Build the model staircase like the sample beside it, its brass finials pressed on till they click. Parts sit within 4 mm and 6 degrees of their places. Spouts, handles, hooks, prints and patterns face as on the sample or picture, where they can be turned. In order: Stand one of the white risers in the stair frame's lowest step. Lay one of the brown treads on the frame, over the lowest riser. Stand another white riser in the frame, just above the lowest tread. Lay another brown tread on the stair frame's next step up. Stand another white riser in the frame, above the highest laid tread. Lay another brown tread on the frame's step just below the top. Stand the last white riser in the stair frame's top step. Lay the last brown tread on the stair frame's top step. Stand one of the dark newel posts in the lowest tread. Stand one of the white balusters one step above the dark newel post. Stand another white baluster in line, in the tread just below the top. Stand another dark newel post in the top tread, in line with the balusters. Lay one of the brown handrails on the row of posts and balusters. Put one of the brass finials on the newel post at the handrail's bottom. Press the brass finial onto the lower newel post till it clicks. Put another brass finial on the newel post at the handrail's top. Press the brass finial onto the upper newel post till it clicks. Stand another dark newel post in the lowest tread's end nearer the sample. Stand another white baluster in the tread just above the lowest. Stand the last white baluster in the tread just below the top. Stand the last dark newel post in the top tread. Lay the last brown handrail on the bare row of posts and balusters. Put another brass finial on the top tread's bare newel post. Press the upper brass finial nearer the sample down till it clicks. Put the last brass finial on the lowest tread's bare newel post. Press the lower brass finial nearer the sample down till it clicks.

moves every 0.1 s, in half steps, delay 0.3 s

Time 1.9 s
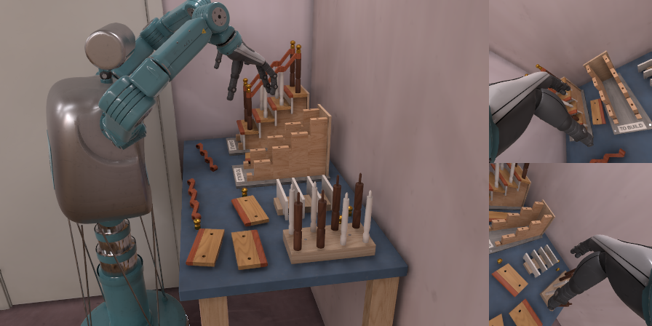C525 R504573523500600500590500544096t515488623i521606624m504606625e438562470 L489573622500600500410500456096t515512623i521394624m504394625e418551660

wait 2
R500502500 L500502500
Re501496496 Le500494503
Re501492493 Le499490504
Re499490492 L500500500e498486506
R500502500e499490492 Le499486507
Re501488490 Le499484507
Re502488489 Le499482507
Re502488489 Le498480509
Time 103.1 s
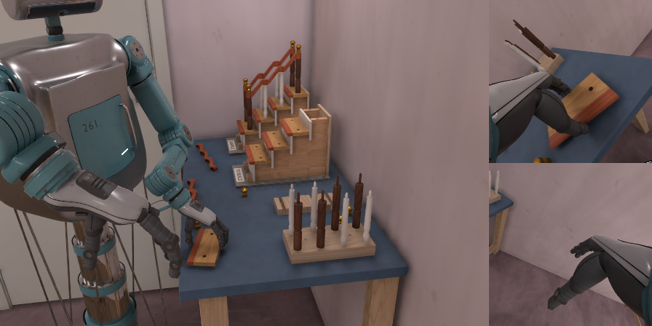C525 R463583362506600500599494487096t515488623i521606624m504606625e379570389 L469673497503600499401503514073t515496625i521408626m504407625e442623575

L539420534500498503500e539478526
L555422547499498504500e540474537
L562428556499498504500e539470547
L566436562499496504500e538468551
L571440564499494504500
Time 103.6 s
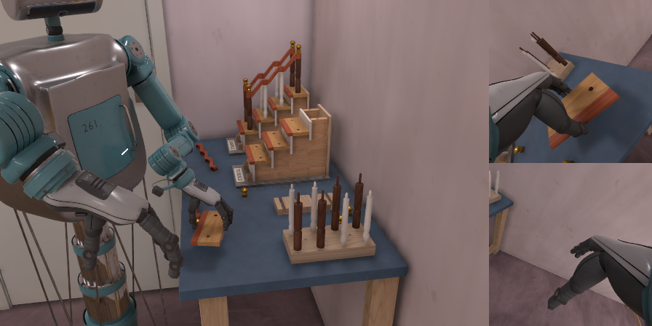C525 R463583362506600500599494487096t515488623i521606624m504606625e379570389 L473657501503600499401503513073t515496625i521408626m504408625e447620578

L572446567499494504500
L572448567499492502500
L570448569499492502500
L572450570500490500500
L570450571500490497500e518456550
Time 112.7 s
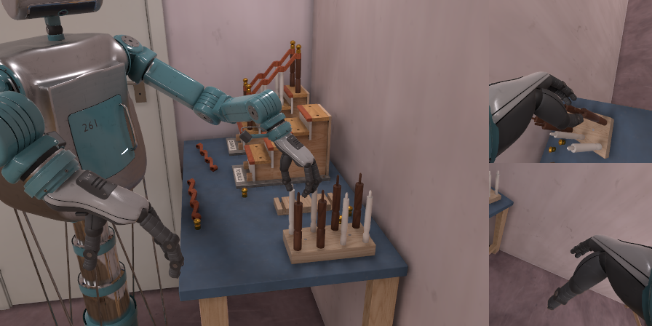C525 R463583362506600500599494487096t515488623i521606624m504606625e379569389 L531625484500600500417500556031t515476625i524430626m506430625e475592559

Le492510493
Le485520484
Le481524479
hold
hold
hold
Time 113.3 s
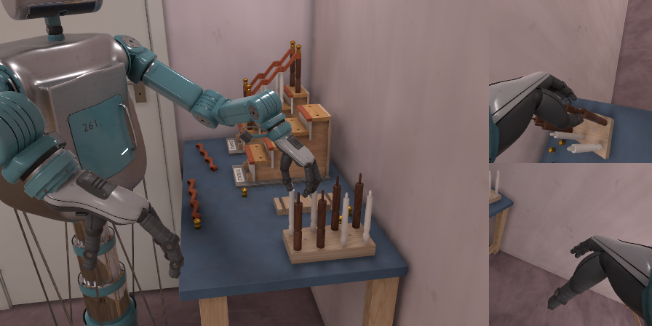C525 R463583362506600500599494487096t515488623i521606624m504606625e379570389 L531625484500600500417500556031t515476625i524430626m506430625e473594558

L500508503
L500516503
L502530501
L502540501
L500546500
L500544500t500496500i500504500m500503500
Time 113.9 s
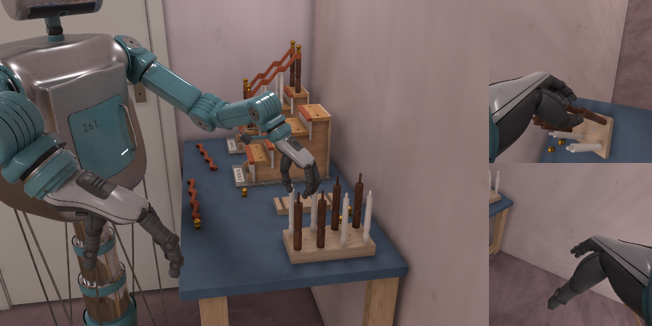C525 R463583362506600500599494487096t515488623i521606624m504606625e379570389 L531626485500600500417500556031t515476625i524430626m506430625e472596557

L498534499t500494500i500506500m500505500
L500524500t500494500i500506500m500505500
Lt500494500i500506500m500505500
L500504500t500495500i500506500m500505500
Lt500495500i500506500m500505500
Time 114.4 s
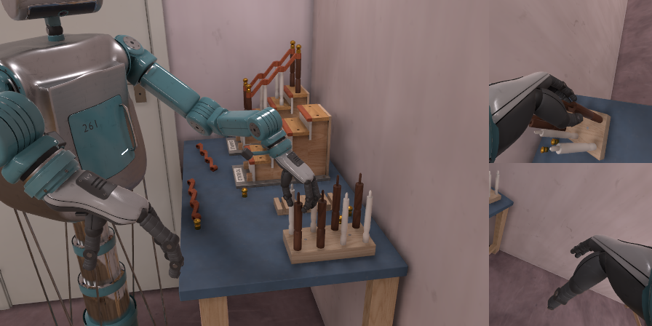C525 R463583362506600500599494487096t515488623i521606624m504606625e379570389 L532637485500600500417500556026t515474625i524433626m506432625e469599557

Lt500500499i500501500m500505500
L500500500t501495498i500504498m500501499
Lt501488497i499506498m500503498
Lt502483495i499508497m500504497
Lt501487496i499506498m500504498
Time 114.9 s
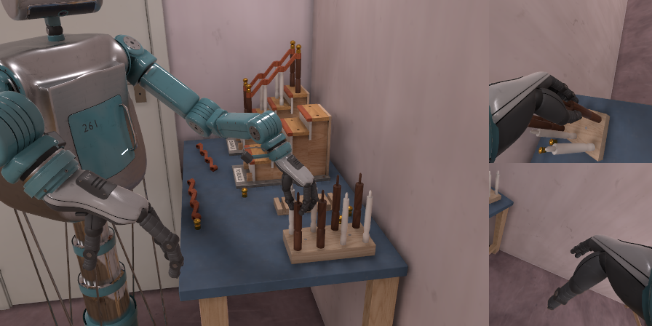C525 R463583362506600500599494487096t515488623i521606624m504606625e379570389 L532638485500600500417500556016t515470625i524439626m506439626e469600557

Li499507498m500505498
hold
L500498500t501488497i498508498
L500490500
L500480500
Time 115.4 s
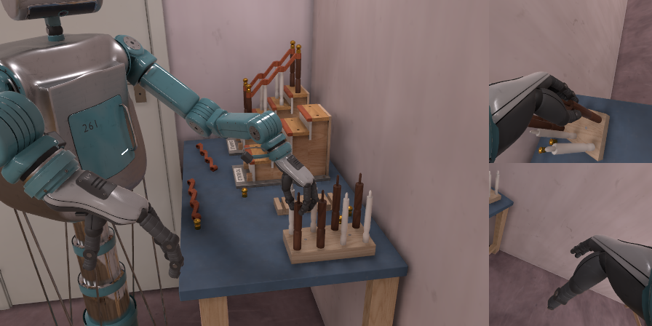C525 R463583362506600500599494487096t515488623i521606624m504606625e379570389 L532638485500600500417500556014t515468624i525439626m507438625e469600557

L500464500t502487496
L500454500
L497456503t502486496m499506498
L492464506
L477474520t502486496i498509497
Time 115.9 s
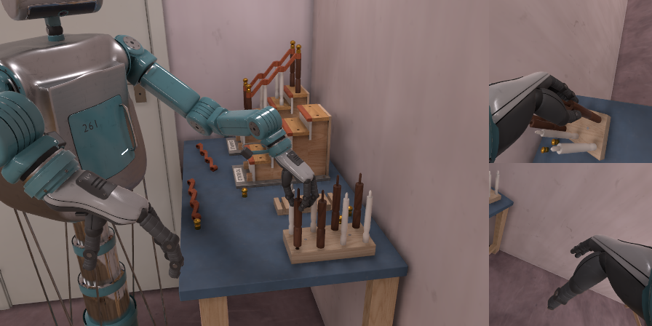C525 R463583362506600500599494487096t515488623i521606624m504606625e379570389 L531634485500600500417500556014t515468624i524439626m507439625e470599557

L463476537
L449476556500500503500t502484495m500506497
L440472570499500504500
L441468581498500506500
L447466589
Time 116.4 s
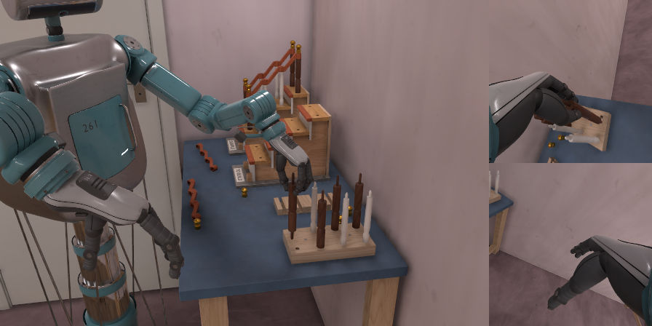C525 R463583362506600500599494487096t515488623i521606624m504606625e379570389 L527625489501600500417501556014t515468624i524439626m506439625e470599561

L455464596500500506500
L460464598499500507500
L471466601
L476470604499502504500
L483474609
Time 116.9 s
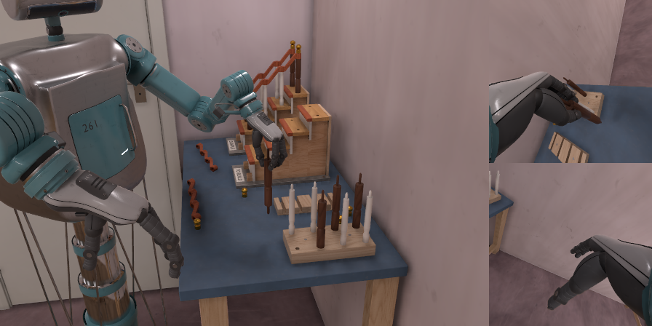C525 R463583362506600500599494487096t515488623i521606624m504606625e379570389 L513616510498600498417499556014t515468624i524439626m506439625e467605581

L487478610500500503500
L492482610
L497484611503500500500
L502490610
L505494610503500497500e444484568
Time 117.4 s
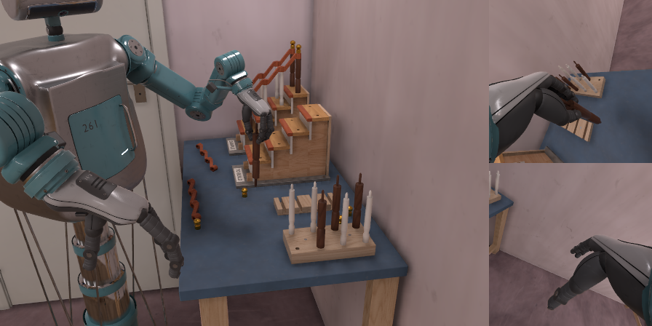C525 R463583362506600500599494487096t515488623i521606624m504606625e379570389 L506609538495600497417498556014t515468624i524439626m506439625e460603604

L508498610e440492554
L511502610503500497500e442496543
L514504610504498495500e448500532
L514508607
L513510595503500497500
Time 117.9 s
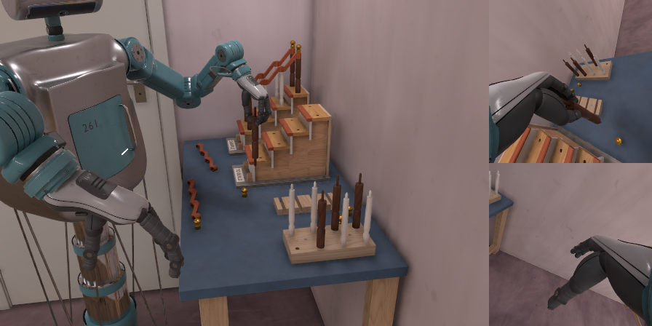C525 R463583362506600500599494487096t515488623i521606624m504606625e379570389 L507606567497600498417498556014t515468624i524439626m506439625e446598623

L513512580
L510512559
L507514538
L503516518
L500516506
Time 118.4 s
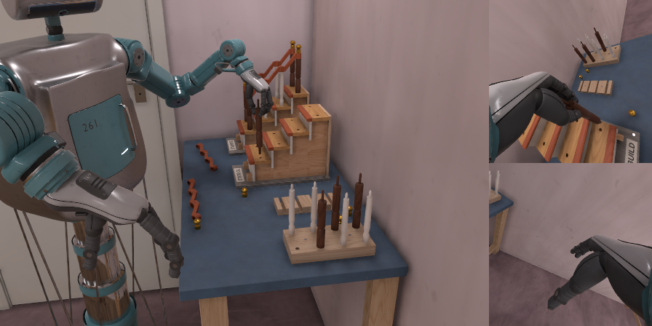C525 R463583362506600500599494487096t515488623i521606624m504606625e379570389 L510608593500600499417500556014t515468624i524439626m506439625e436599629

L500512500
hold
hold
hold
hold
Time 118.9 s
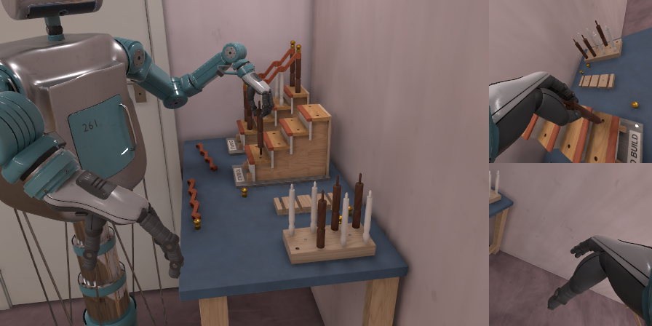C525 R463583362506600500599494487096t515488623i521606624m504606625e379570389 L511612598500600500417500556014t515468624i524439626m506439625e433600629

L500502494
L498506490
L497510492
L497514495
L500516497
L501516498
L500510500
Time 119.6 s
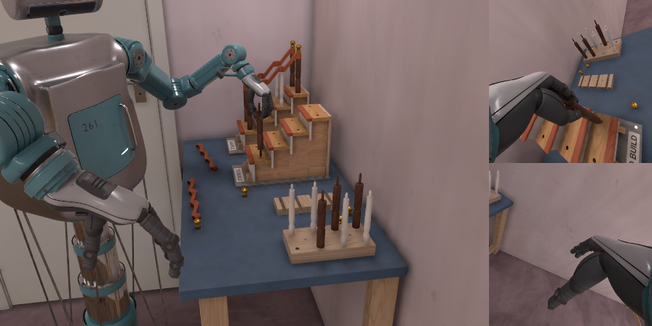C525 R463583362506600500599494487096t515488623i521606624m504606625e379570389 L511613597500600500417500556014t515468624i524439626m506439625e433600628

hold
hold
L500508506497500500500t501481494i498511496m500507498
L502514510494500500500t502476491i498514494m500509496
L502520510494500500500m500510496
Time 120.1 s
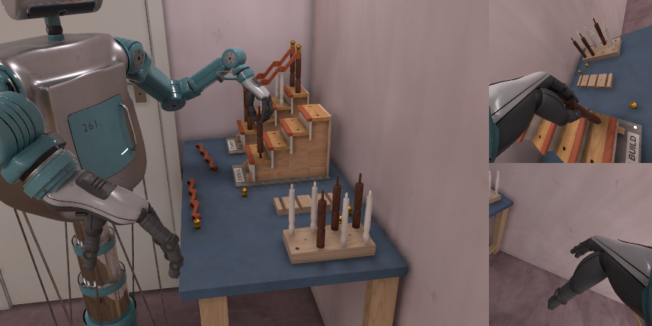C525 R463583362506600500599494487096t515488623i521606624m504606625e379570389 L511616597500600500417500556014t515468624i524439626m506439625e432602628

L502522507496500502500t503476491i498514495m499510496
L502526504497500503500
L499526502
L499524502
L499520502500500503500t504476491
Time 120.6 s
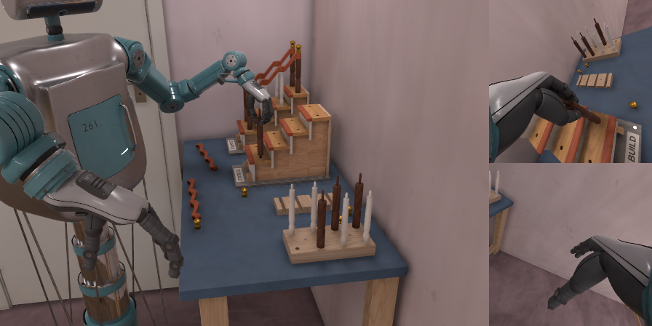C525 R463583362506600500599494487096t515488623i521606624m504606625e379570389 L511619598500600497417501556013t514467624i524440625m507439625e431603627

L499518502500500503500
hold
hold
hold
hold
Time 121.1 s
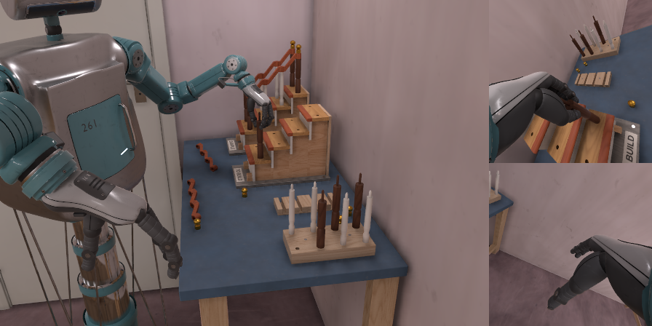C525 R462583361506600500599494487096t515488623i521606624m504606625e379569389 L511622598499600496417501556012t514467624i525440625m506439625e430604626

L500508500t502488496i498507498m500505498
L500500500500500500500t501500500i500501500m500501500
Lt500501500i500499500m500499500
Lt500501500i500498500m500498500
L500500500t500501500i500498500m500497500
Lt500499500i500500499m500501500
L503492500t500505500i500494500m500495500
